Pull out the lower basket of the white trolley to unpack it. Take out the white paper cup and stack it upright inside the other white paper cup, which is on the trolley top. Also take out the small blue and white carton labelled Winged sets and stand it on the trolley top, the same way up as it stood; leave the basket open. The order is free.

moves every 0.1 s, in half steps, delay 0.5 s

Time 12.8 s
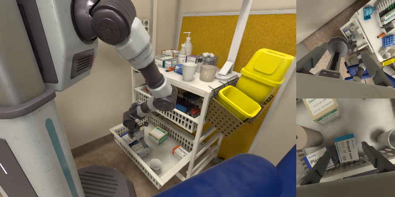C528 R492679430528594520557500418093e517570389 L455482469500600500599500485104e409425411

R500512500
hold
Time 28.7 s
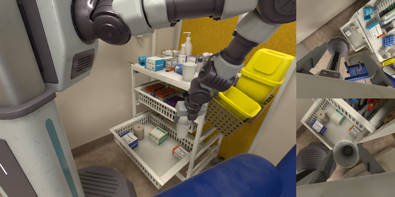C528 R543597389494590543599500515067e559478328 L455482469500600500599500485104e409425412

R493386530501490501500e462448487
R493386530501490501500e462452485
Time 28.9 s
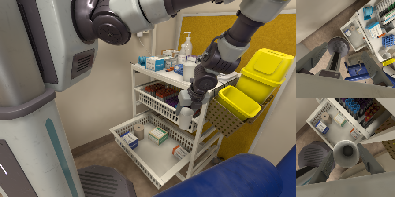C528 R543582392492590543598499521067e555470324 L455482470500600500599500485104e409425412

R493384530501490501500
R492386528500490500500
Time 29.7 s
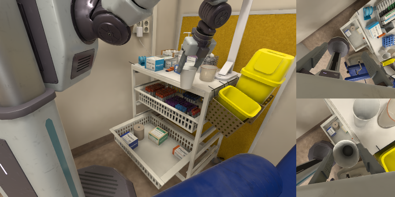C528 R541539403486590540594499533067e538446317 L455482469500600500599500485104e409425412

R540496599501522501500
R533504578503518500500
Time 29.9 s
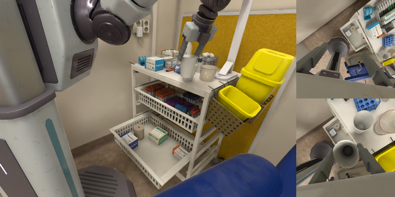C528 R542525408486590540593499535067e538445317 L455482469500600500599500485104e409424412

R524504552503514500500
R511500525
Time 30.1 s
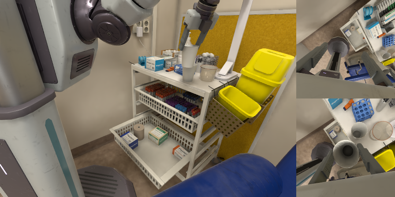C528 R545520418487590541595500530067e542445324 L455482469500600500599500485104e409424412

hold
hold
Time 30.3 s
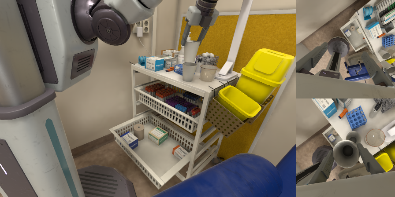C528 R549521425489591541597500525067e545444333 L455482470500600500599500485104e409425412

R499500499
hold
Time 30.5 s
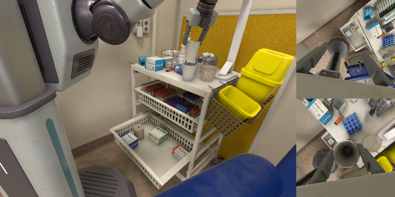C528 R552521432492590542598500519067e546444339 L455482470500600500599500485104e409424411

R500508500
R499524501
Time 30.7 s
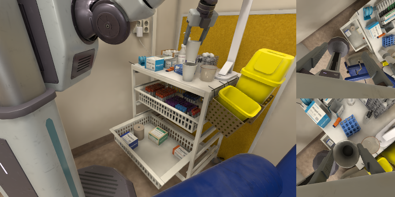C528 R552521433492590543598500519067e547444340 L455482469500600500599500485104e409424411

R499544501
R499560501
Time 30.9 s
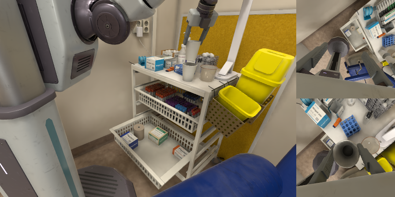C528 R552521433492590543598500519067e547444340 L455482469500600500599500485104e409424411

R500564500
R499560499
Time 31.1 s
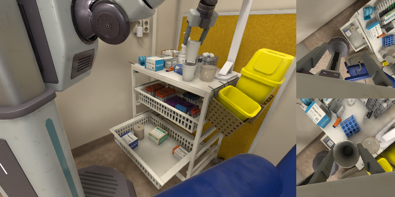C528 R552523433492590543598500519067e547445340 L455482470500600500599500485104e409424411

R497548497
R497532497
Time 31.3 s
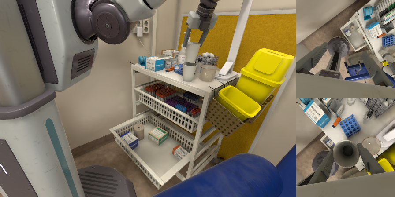C528 R552526433492590543598500519067e549447341 L455482469500600500599500485104e409424411

R497518497500500500515
hold
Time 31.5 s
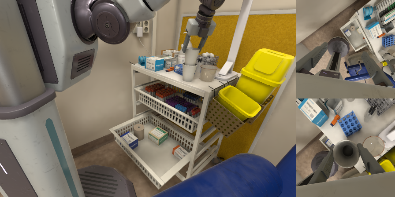C528 R552533434492590543598500519067e551450342 L455482470500600500599500485104e409425411

hold
hold
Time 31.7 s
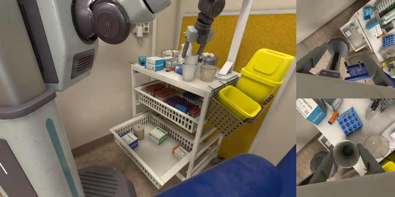C528 R552540433492590543598500519067e553453343 L455482470500600500599500485104e409424411

hold
hold
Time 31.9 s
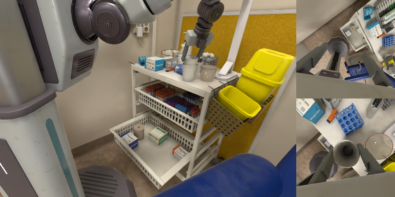C528 R552541433491590543598500519069e554455344 L455482469500600500599500485104e409424411

hold
hold
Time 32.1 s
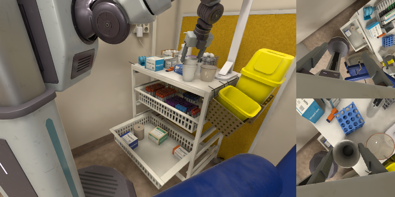C528 R552542433491590543598500519080e554455344 L455482469500600500599500485104e409424411

hold
hold
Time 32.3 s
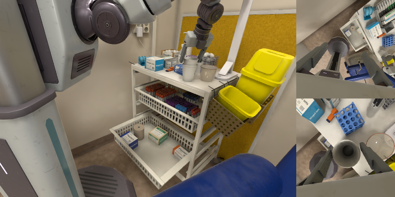C528 R552541433491590543598500519082e554455344 L455482469500600500599500485104e409424411

hold
R497498497
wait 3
R499484496
R499468493
R499450487
R497440483501500499522
R493434476
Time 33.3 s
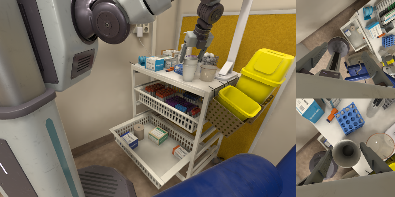C528 R552541433491590543598500519082e554455343 L455482469500600500599500485104e409424411

R484436468
R466452449
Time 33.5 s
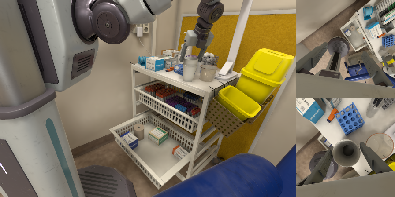C528 R552538432491590543598500519082e553453342 L455482470500600500599500485104e409424411

R450468434
R443480429e463488435
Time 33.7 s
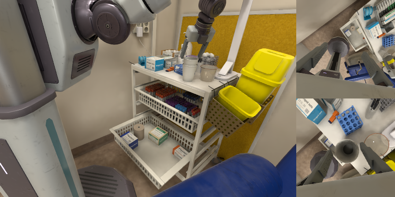C528 R552533431492590543598500519084e551450340 L455482470500600500599500485104e409424411

R446484435e462490442
R456490451e470496456
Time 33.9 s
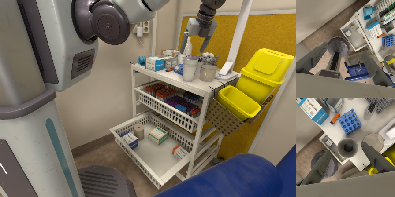C528 R551525427492590543598499519103e548447336 L455482470500600500599500485104e409424411

R469494466499500501500e490512470
R486496483e503512489
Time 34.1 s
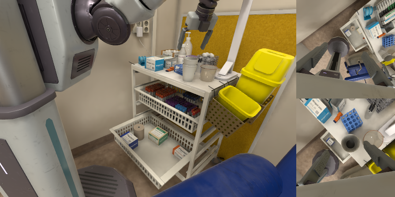C528 R545522420492590543598499519104e544446328 L455482470500600500599500485104e409425411

R494498494e506508500
hold
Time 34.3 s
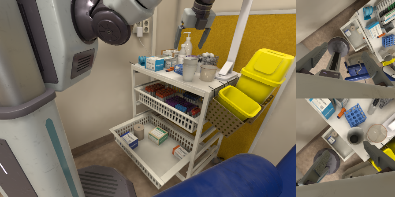C528 R541521415492590544598499519104e540445322 L455481469500600500599500485104e409424412

hold
hold
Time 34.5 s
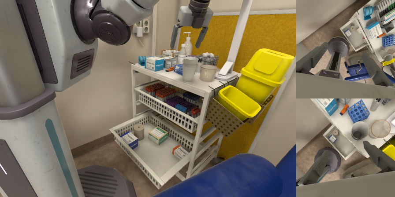C528 R537521411492590543598500519104e538445318 L455482469500600500599500485104e409425412

hold
hold
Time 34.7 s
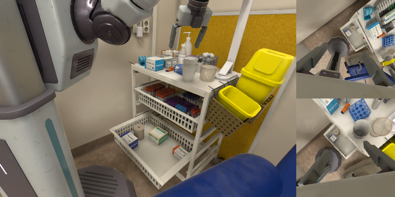C528 R538521411492590543598500519104e538446317 L455482470500600500599500485104e409425412

hold
hold
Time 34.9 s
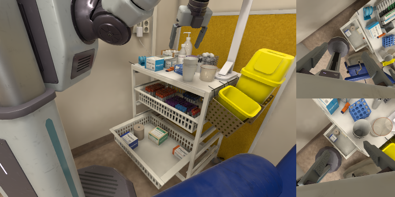C528 R537521411492590543598500519104e539446317 L455482470500600500599500485104e409425412

hold
hold
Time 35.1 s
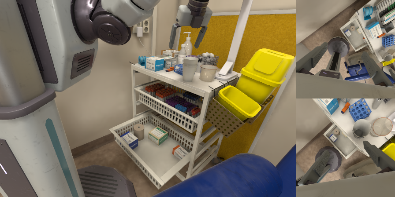C528 R537521411492590543598500519104e538446317 L455482469500600500599500485104e409425412

hold
hold
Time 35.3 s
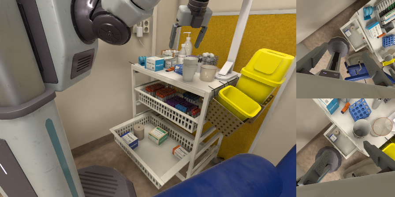C528 R537521411492590543598500519104e538446317 L455482469500600500599500485104e409425412

hold
hold
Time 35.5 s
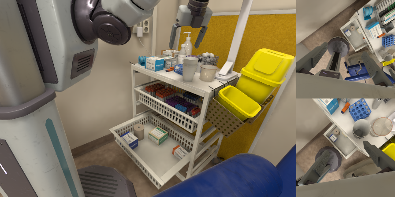C528 R537521411492590543598500519104e539446317 L455482469500600500599500485104e409425412

hold
hold
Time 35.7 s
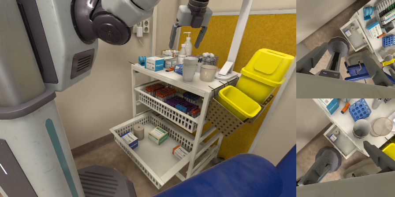C528 R537521411492590543598500519104e539446317 L455482469500600500599500485104e409425412

done
